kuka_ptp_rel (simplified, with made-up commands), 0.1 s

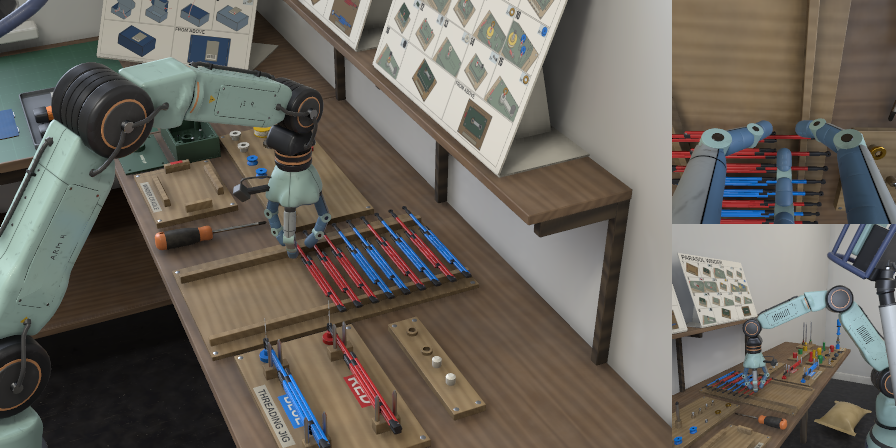R joints -23 16 86 -5 67 -36, 484 191 42, -4 -1 -100, 49 87 -3, 31, tips 0 -24 146, 20 12 146, -21 12 146. Torso joints 25. Base. Camera 73 -1149 952, 29 80 -53, 93 -36 -4

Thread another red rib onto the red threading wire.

PTP_REL {A1 -0.08, A2 0.10, A3 0.59, A4 -0.11, A5 -0.52, A6 0.19}
GRIP(31.1)
